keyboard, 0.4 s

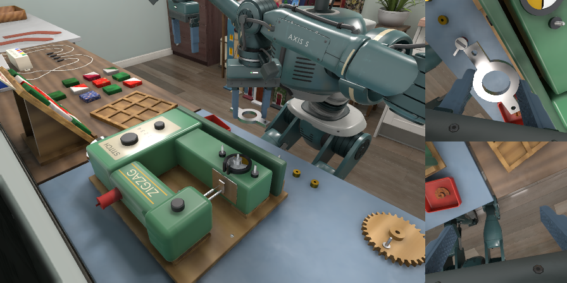R -87 235 855, 0 100 0, -53 0 85, 110. L 83 309 547, 0 100 1, -100 0 1, 55. Base. Camera 471, -1 58 81, 100 1 0

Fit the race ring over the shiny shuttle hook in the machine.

L> a24 r1 s83 x10
